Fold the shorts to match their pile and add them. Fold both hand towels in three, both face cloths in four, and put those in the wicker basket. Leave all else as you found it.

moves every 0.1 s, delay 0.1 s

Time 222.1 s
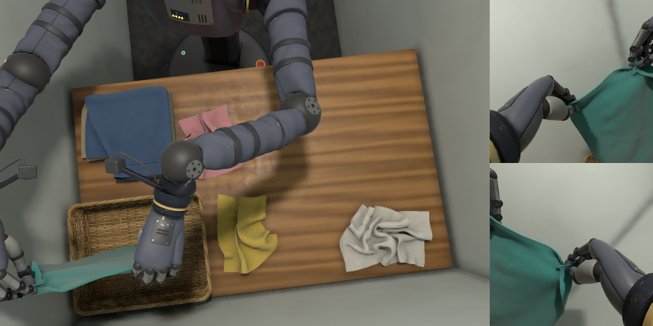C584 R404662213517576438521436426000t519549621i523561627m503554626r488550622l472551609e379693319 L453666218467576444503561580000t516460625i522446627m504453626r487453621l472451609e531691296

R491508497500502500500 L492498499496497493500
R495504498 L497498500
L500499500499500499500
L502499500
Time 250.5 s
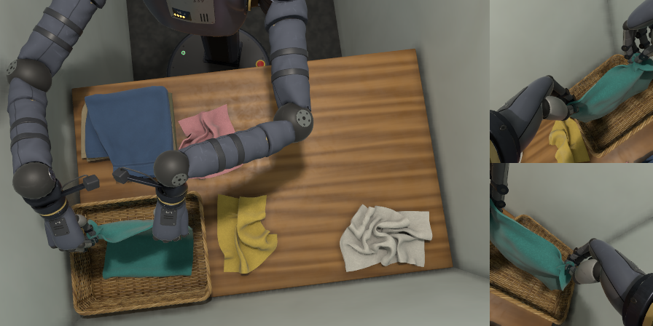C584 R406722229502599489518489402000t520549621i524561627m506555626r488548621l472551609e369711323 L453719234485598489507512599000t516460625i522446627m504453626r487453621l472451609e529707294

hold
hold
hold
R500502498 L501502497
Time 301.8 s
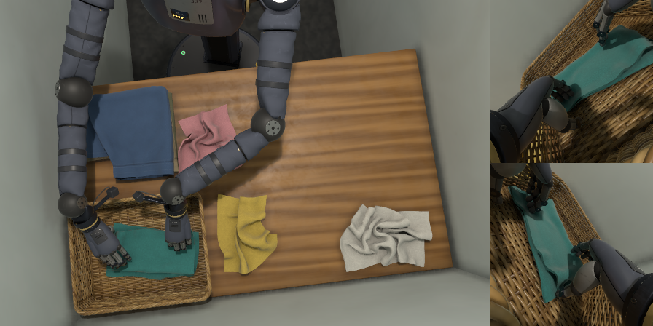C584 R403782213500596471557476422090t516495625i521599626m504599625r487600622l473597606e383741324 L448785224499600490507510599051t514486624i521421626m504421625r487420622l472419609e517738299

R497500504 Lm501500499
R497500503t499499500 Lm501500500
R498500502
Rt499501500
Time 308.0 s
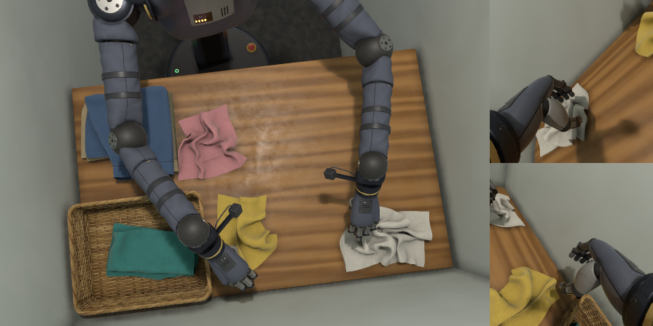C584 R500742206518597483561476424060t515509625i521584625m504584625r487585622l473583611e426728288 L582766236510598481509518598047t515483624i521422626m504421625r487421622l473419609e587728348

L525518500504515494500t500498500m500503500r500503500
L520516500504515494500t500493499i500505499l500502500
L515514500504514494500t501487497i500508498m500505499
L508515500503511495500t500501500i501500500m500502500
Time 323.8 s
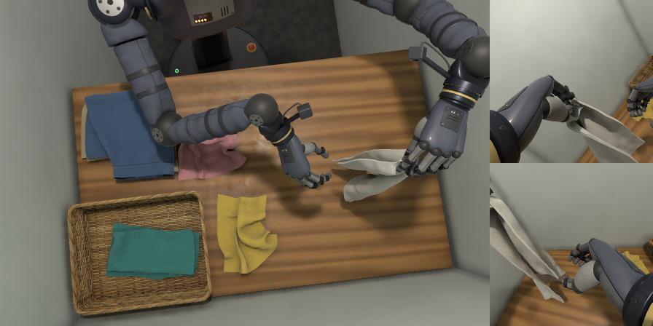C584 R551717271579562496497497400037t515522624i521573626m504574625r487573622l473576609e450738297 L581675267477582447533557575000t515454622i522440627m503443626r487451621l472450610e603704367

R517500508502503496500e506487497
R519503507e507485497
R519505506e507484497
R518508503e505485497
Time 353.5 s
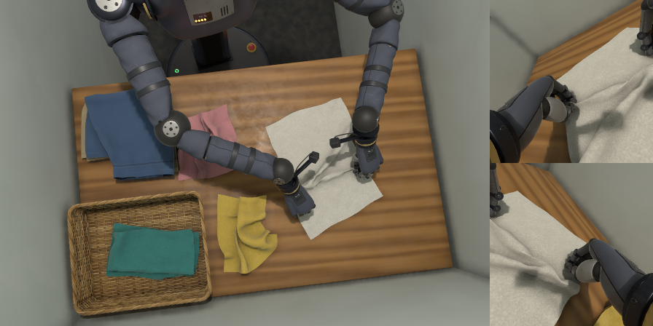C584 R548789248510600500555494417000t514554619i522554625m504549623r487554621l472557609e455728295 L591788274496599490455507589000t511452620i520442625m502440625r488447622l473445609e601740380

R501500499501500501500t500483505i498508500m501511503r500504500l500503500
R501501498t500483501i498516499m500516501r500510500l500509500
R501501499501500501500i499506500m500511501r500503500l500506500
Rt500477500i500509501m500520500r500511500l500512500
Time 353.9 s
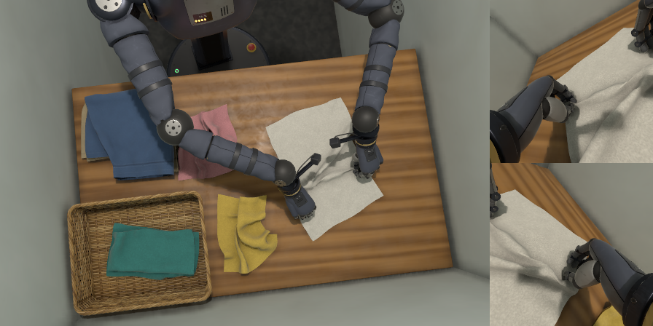C584 R548788248508600501555496417016t515535624i520567625m505564625r487564621l472564609e456728296 L591788274496599490455507589000t511452620i520442625m502440625r488447622l473445609e601740380

R500501499501500501500t500483500i501500501m500513500r500505500l500506500
R501501498t500477499i501508501m500518499r500512500l500512500
R501501498500500501500i501504500m500511500r500506500l500507500
R501501499501500501500t499480499i500511500m500513500r500510500l500510500
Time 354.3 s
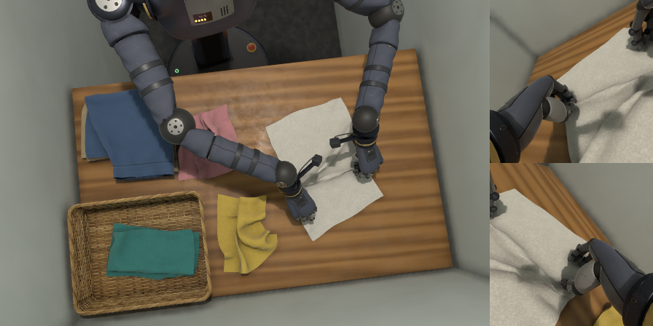C584 R549788247507600502555498417046t516517623i521573625m505581624r487573621l472575609e458728297 L591788274496599490455507589000t511452620i520442625m502440625r488447622l473445609e601740380

R501501499501500501500t499484499i500512500m500511500r500509500l501506500
Ri500512500m499509500l501505500
R501501498501500501500t500490499i500512499m499509500r500507500l500506499
Rt500498501i500501500m499503501r500501500l500503500
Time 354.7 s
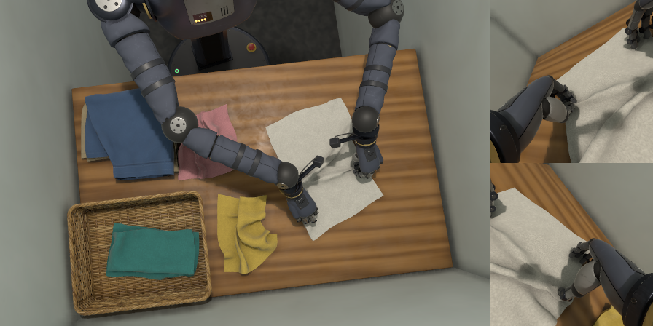C584 R549788247506600503555499417076t515499623i521586625m504594624r487585621l473586609e459728297 L591788274496599490455507589000t511452620i520442625m502440625r488447622l473445609e601740380

R500500499501501501500t500508502i500494500m500499501r500497500l500499500
R500501499t500505501i500501500m500496501r500504500l500503499 L500501500
R501501498501500501500t500504501i500499500m500498501r500502500l500502500
R501501498501500502500i500503500r500504500l500504499
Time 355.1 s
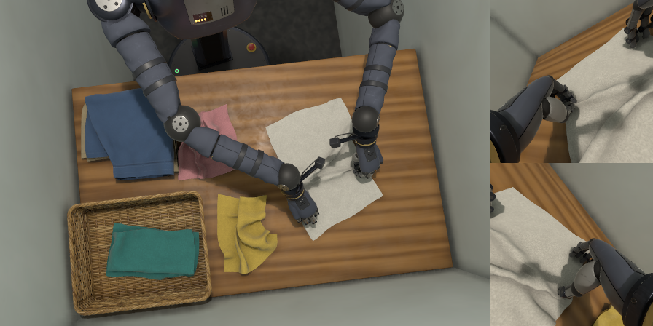C584 R549788246505600504555501416073t515502624i521586625m504595625r487586621l473587609e461727298 L591788274496599490455507589000t511452620i520442625m502440625r488447622l473445609e601740380

Rt500499500i500503500r500503500l500503499
R501502499t500498500i500505500r500505500l500504499
R501501498501500501500i500505500
R501499497500501500500
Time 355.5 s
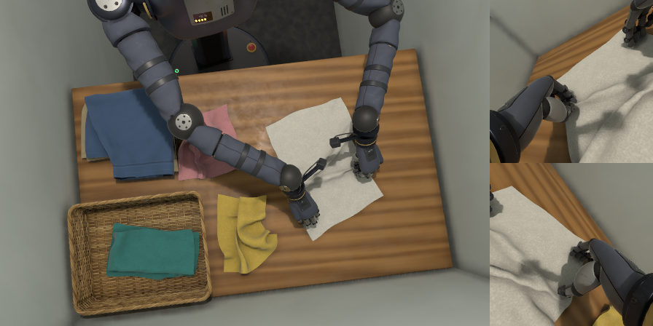C584 R550788246503600504555502416075t515502625i521590625m504593625r487591622l472593608e463727299 L591788274496599490455507589000t511452620i520442625m502440625r488447622l473445609e601740380

R502496495498501499500
R503494494497501498500m500502500
R503493494497501498500m500501500
hold
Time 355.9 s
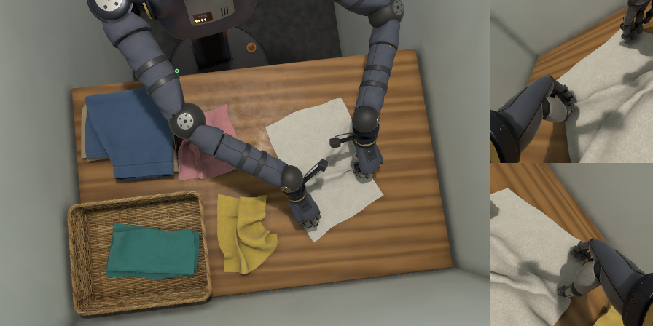C584 R550787244504600502554500416078t515501625i521593625m504593626r487593621l473593608e464726300 L591788274496599490455507589000t511452620i520442625m502440625r488447622l473445609e601740380

hold
hold
R498499503t500499500i500501500m500501500r500501500l500502499
R495499508500501500500
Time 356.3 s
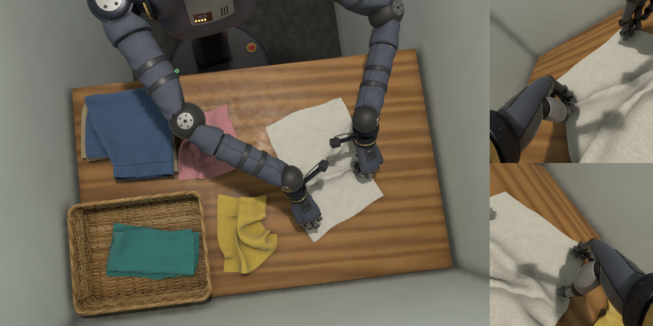C584 R551786243505600501553498415078t515500625i521593625m504594625r487594621l473593608e464726300 L591788274496599490455507589000t511452620i520442625m502440625r488447622l473445609e601740380

R492499513499502500500
R490499517499502499500
R492501514l499503499e483498491
R494504509500501500500
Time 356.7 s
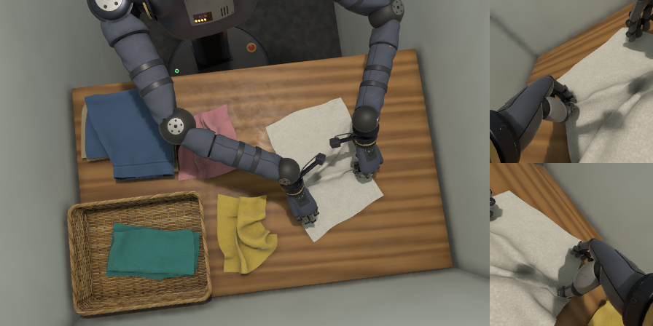C584 R548785248506600499551496414080t515500625i521594625m504595625r487594621l473593608e456726296 L591788274496599490455507589000t511452620i520442625m502440625r488447622l473445609e601740380

R498506504500501500500
R499509502
R500508500
R501505500
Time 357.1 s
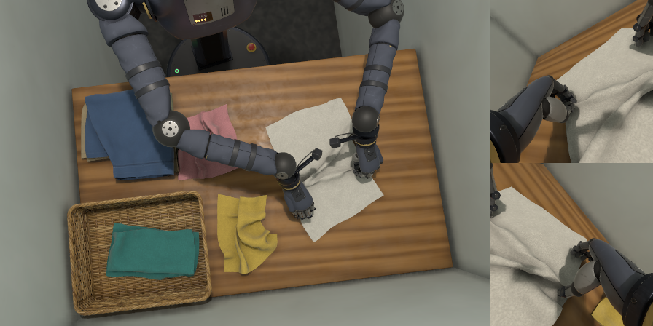C584 R546787251506600499550496414080t515499625i521594625m504595625r487594621l472596607e454727295 L591788274496599490455507589000t511452620i520442625m502440625r488447622l473445609e601740380

R500503500
R500503500
Rt501500500 Lm502515494
hold
Rt501503500i500498500m500497500r500498500l500498501
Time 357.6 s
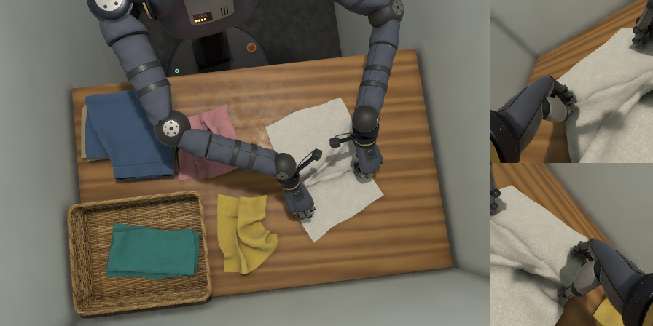C584 R546788251506600499550496414081t514499624i521594625m504595625r487594621l472596607e454727295 L591788274496599490455507589000t511452620i520442625m502440625r488447622l473445609e601740380

Rt501517501i500491501m500495500r500494500l500495502
Rt502535498i499481500m500490499
Rt504551491i499474498m500486499r500495500l500495502
Rt504544487i500476496m500485498r500494500l500494501
Rt503528489i500478495m500480498r500486500l500486500
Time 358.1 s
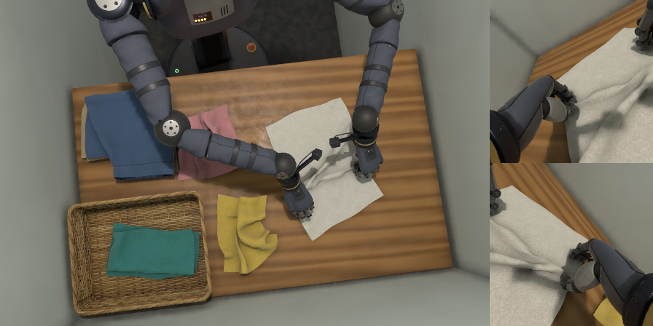C584 R546788251506600500550497414038t516528624i520576625m504585625r487589621l472591609e454727295 L591788275496599490455507589000t511452620i520442625m502440625r488447622l473445609e601740380

Rt500509496i500487497m500484498r500486500l500486500
Rt499497502i500495500m500493500r500491500l500494500
Rt498485505i500502501m500500501r500496500l500498500
Rt497468506i500515501m500511501r500507500l501507500
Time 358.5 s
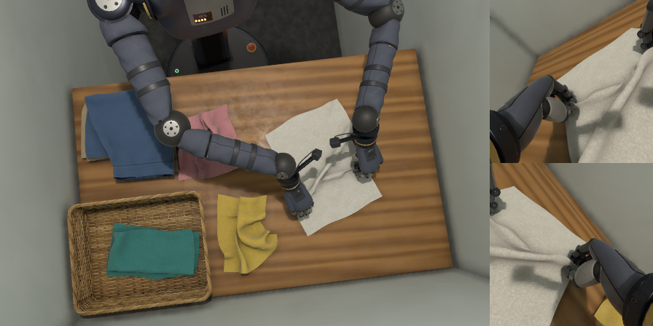C584 R547789251506600499550496414008t518545618i520566624m504570624r487575622l472576609e454727295 L591788274496599490455507589000t511452620i520442625m502440625r488447622l473445609e601740380

Rt497477505i500507501m500503501r500499500l500498500
Rt498475502i501514500m500509501r500505500l500504500
R500502500500500500500i501506500m500502501r500499500l500499500
Rt499486501m500503501r500501500
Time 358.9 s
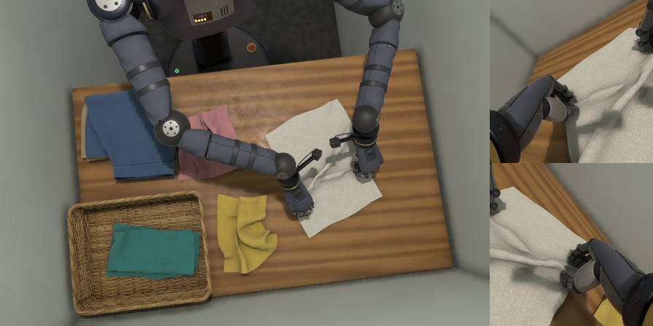C584 R547788251506600499550496414040t515521624i521575625m504576625r487576622l472578610e454727295 L591788274496599490455507589000t511452620i520442625m502440625r488447622l473445609e601740380

Rt500499501i500498501m500497501r500497500l500498499
R499503500499500500500t501518498i499492500m500496499r500496500l500497500
Rt503537491i499483497m500492497
Rt505550482i499477494m500488496l500498500
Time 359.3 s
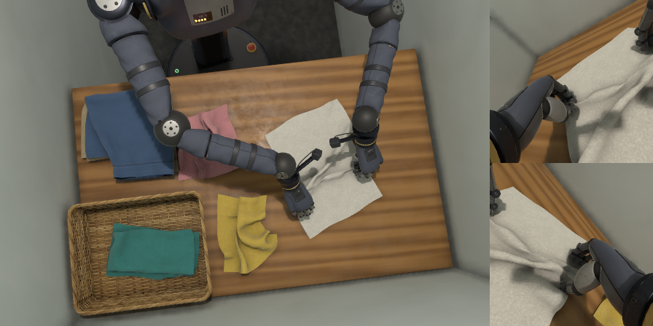C584 R546788251506600499550496414049t515514625i521577626m504577626r487575622l472578609e454727295 L591788274496599490455507589000t511452620i520442625m502440625r488447622l473445609e601740380

Rt505539483i500479494m500487497r500496500l500495500
R501500500499500499500t503522490i500484496m500488498r500493500l500492500
Ri500483495m500490498r500492500l500492500
Rt502517492i499483495m501491498r500493500l500493500
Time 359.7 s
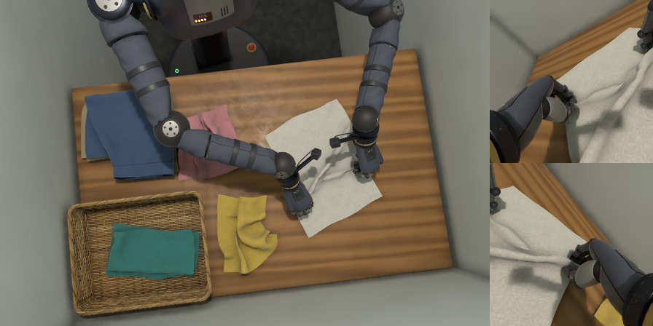C584 R546789251507600498550494414005t518546618i521565623m504566623r487570622l472572609e454728295 L591788274496599490455507589000t511452620i520442625m502440625r488447622l473445609e601740380

R500501500t501514493i499484495m501492498r500494500l500494500
R500501500499500500500t501513495i499485496m500493499
Rt501516492i499483495m500492498r500497500l500497500
R500501500499501499500t503524486i499479492m500489496r500498500
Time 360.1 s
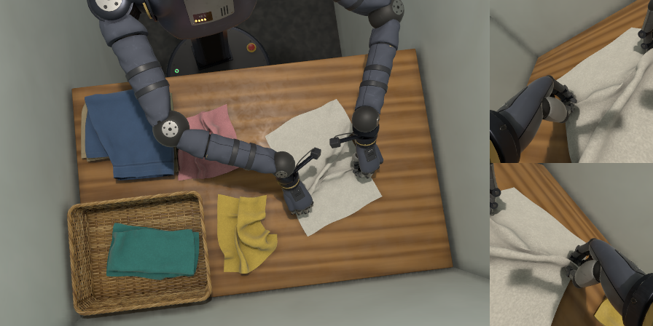C584 R546789251507600497550493414004t518546619i521565624m504564624r487563622l472564609e453728295 L591788274496599490455507589000t511452620i520442625m502440625r488447622l473445609e601740380

Rt503526485i499477492m501488496r500497500l500498500
Ri500477491
R499501500499500500500t504526484m501488496l500498500
Rt504527483i500476490m500487495r500498500l500498500
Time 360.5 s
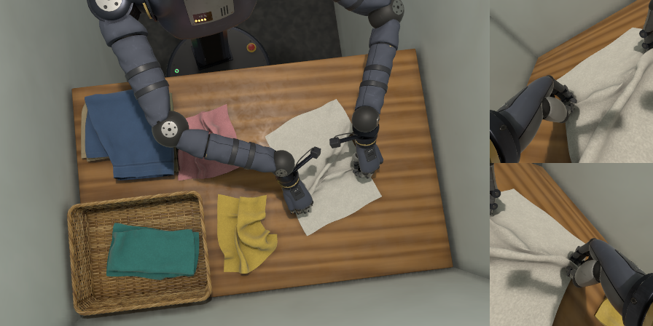C584 R547788251508600496550492414003t517546619i520565625m504563625r487560622l472562609e453728295 L591788274496599490455507589000t511452620i520442625m502440625r488447622l473445609e601740380

Ri499475490m500487495
hold
Rt504528483r500498499
Rm501487495l500499500
hold
Ri500474490
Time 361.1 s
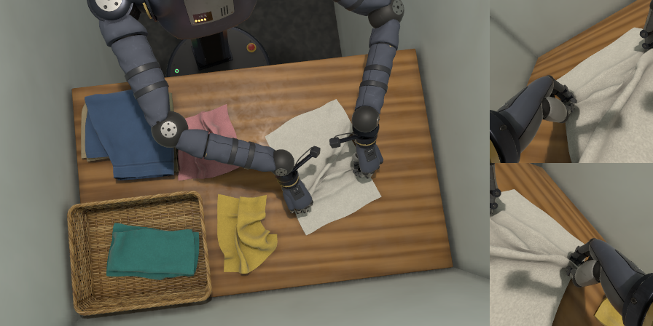C584 R546788251509599494550491414002t517546620i520565625m503563625r487558622l472560609e453728294 L591788274496599490455507589000t511452620i520442625m502440625r488447622l473445609e601740380

hold
Rt503529482m501486494r501498500l500499500
hold
hold
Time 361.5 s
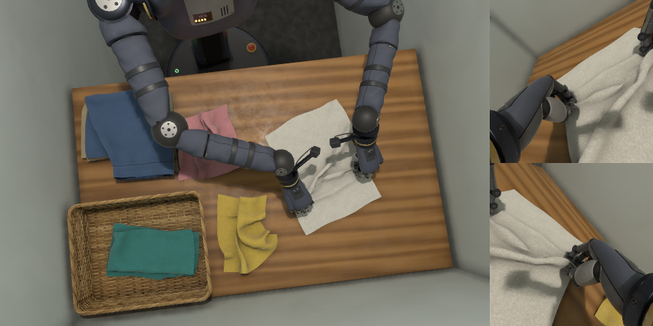C584 R546788251509599494550491414002t520546620i529562625m503562625r488557622l472559609e453728294 L591788274496599490455507589000t511452620i520442625m502440625r488447622l473445609e601740380

R500499499t501530482m501486494 L501498501
R499495499l500499500 L501494502
R499489499 L501489502
R498484499m501485494r500498500 L500484501
R498482499 L500482500
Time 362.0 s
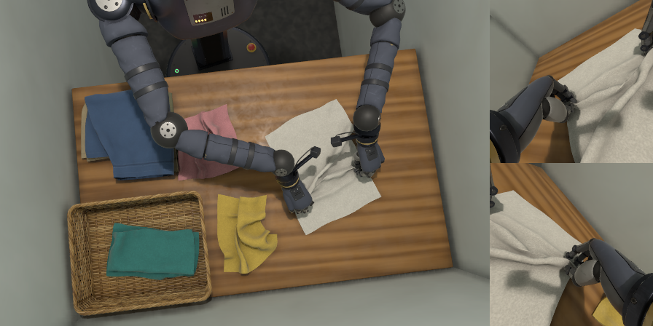C584 R546786250508600495550491414001t520546620i529563626m504562626r488557622l472558609e452727294 L591786275495599490455507589000t511452620i520442625m502440625r488447622l473445609e602739381

R498481499t501530481 L500481500
R499478499500499499500t501531481i491475490m501485493l500499500 L500478500499501499500e505489501
R499473499499499499500e494485495 L500474501497501499500
R498469500498500499500e493482495 L499469501497501499500
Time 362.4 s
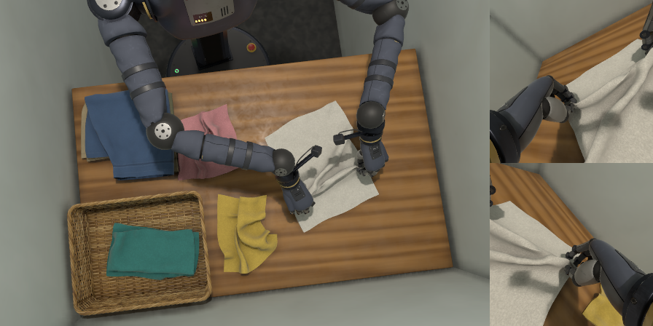C584 R546778250509599495550491414001t520546620i530562625m504562626r488556622l472557609e450723292 L591778275496599489456508589000t511452620i520442625m502440625r488447622l473445609e603736381

R498467500498500499500t501532480m500484492r500498500l501499500e492482496 L498467500498501499500i500524489
R498467500498499499500e493484496 L499466499498501499500
R498467499498499499500e495483496 L499466499498500499500
R498467499r500498499 L498467500498500499500t509469480r500501499
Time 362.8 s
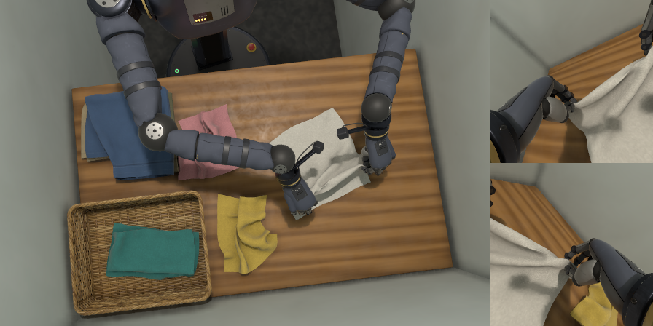C584 R545764250511599491550487414000t520546621i532560626m503562626r488555622l473556609e447716290 L591764275497599485457512590000t511452620i520442625m502440625r488447622l473445609e605731381

R498466499499500499500 L498466500498501499500
R498465500t502532480 L498465500498501499500
R498466500498500499500 L498466500
R498466499 L498467499498500499500
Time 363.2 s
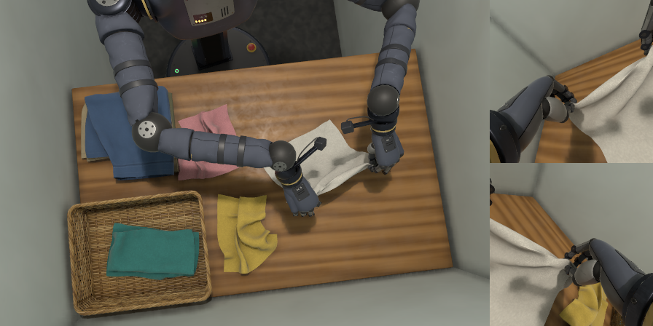C584 R544750249512599490550485415000t520546621i532561626m503562626r488554622l473556609e446709289 L591749275499598482458516589000t511452620i520442625m502440626r488448621l473445609e606727380

R498467499499499499500m502483493l500499500 L498467499498501499500
R498466499499499499500e498482500 L498466499498501499500
R497467499498500499500e497479501 L498466499498500499500l500501500
R497466499498500499500t501532480i488476490e499482501 L497466499498500499500
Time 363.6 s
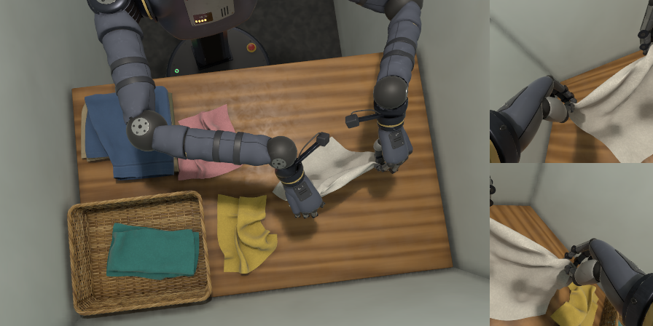C584 R543735249513598487551482416000t520546621i532561626m504562627r488554622l473555609e445702289 L590735274500598480459519589000t511452620i520442625m502440626r488448621l473445609e606722377

R497467499e499485502 L496467499498501499500
R497466498498499499500t502532480i490474489e497483502 L496466498498501499500
R495467498498500498500i498470487m501484492r500499500 L496467498497501499500
R491466495498500498500 L493466496497501499500
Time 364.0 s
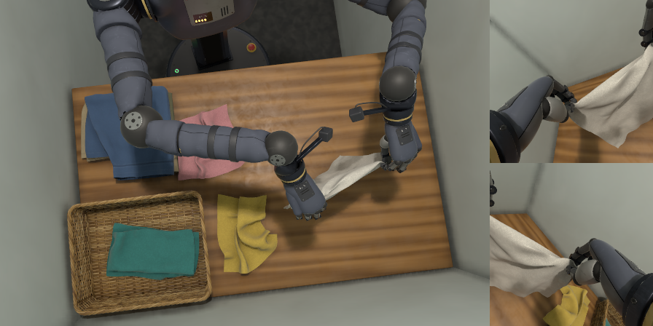C584 R542721248515598485551479416000t517547621i520565627m503560627r488554622l473555609e444694290 L588721274501597477460522589000t511452620i520442625m502440626r488448621l473446609e605718373

R486467491497500499500r500498500l500499500 L487467492497501499500
R480470487497500499500 L482470487497501499500
R476474484498500498500 L478474483497501499500
R473477481 L474478480497501499500e487485475
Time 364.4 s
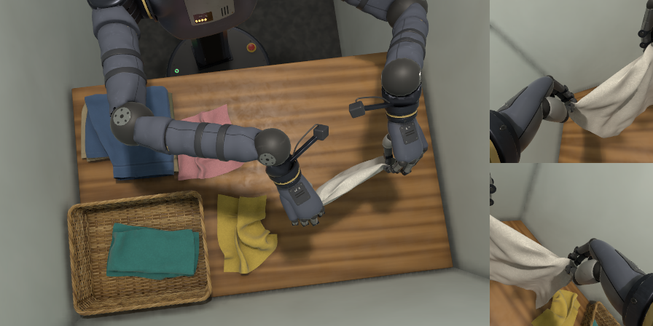C584 R537707245517597481550475417000t518547621i523565627m504561627r488553622l473554609e440689290 L584707270502596472462527588000t511452620i520442625m502440626r488448621l473446609e602712365

R472480480498500499500 L473481478497501499500
R472483480498500499500e479494498 L473482478497501499500
R472484479498500499500 L472484478498501499500
R470486478498500499500 L471486478498501499500
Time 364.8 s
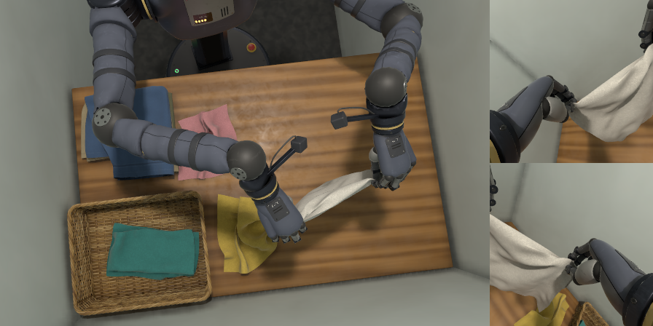C584 R525698236519596479550472418000t518548621i523565627m504561627r488552622l473554609e431687289 L572698261503595468463530588000t511452620i520442625m502440626r488448621l473446609e596707354

R470488478 L471489477498501499500
R470489478499500499500 L471489476497501499500
R470490478499500499500t503532480 L471490476497501500500
R469492478498500499500 L471491476498501500500
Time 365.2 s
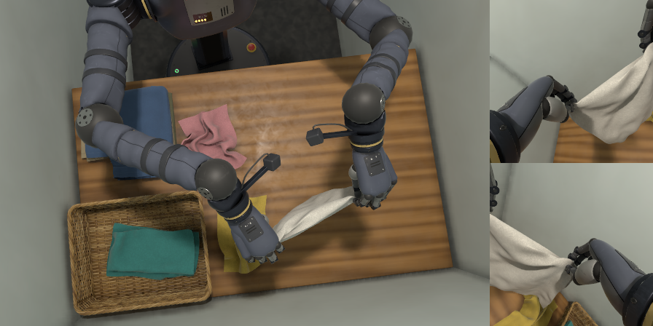C584 R513693227520595477550469419000t518548621i523565627m504561627r488552622l473554609e423686288 L560693251503594466465533588000t511452620i520442625m502440626r488448621l473446609e586702344

R469492478e483499501 L470492476498501499500
R469493478499500499500t503532479i496469486 L470493476498501499500
R470493478498500499500 L471494477498501499500
R476496482 L476496481498501500500
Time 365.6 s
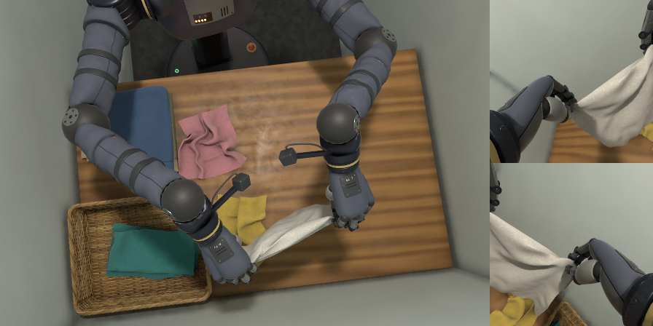C584 R499689217521594475549467419000t518548621i523565627m504561627r488552622l473554609e416687288 L547689240503593463467536587000t511452620i520442625m502440626r488448621l473446609e575698335

R483498487 L483497487498500500500
R491498494 L492499494
hold
hold
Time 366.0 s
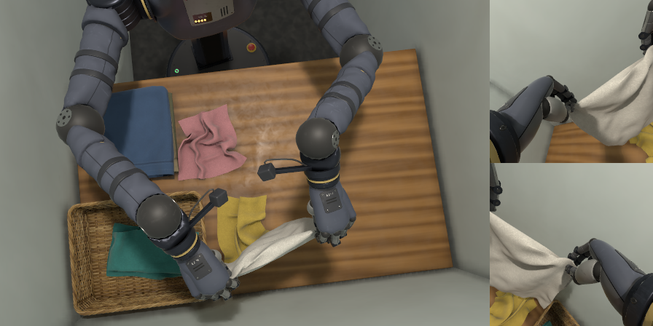C584 R491688211522594474549466420000t518548621i524565627m504561627r488552622l473554609e413688288 L539688233504592462467537587000t511452620i520442625m502440626r488448621l473446609e567696331

hold
R500500500
hold
hold
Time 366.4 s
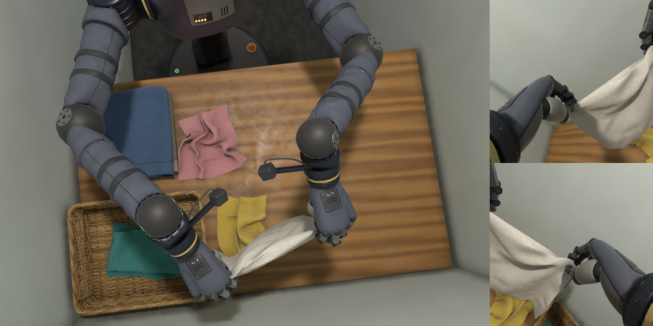C584 R491688211522594473549466420000t518548621i524565627m504561627r488552622l473554609e413688288 L539688234504592462467537587000t511452620i520442625m502440626r488448621l473446609e567696331

hold
hold
hold
hold
